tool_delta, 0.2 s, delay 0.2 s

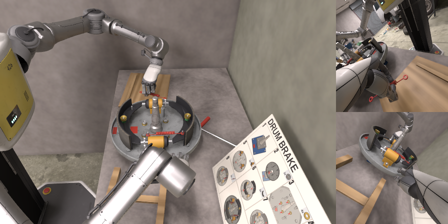R 22 724 472, 0 100 1, 11 -1 99, 39, tips 31 105 101, 29 155 105, 5 166 110, -19 156 105. L -90 743 1001, 0 100 0, 35 0 94, 0, tips 18 -41 121, 20 -62 122, 7 -48 68, -11 -45 61. Base. Camera 804, 0 65 76, 100 0 0

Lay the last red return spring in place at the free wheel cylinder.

R500500501501500500499t500500500i500500500m500497503r500500501 L455449425500500484500t503474487i504524485m500500499r500499500 B500500500
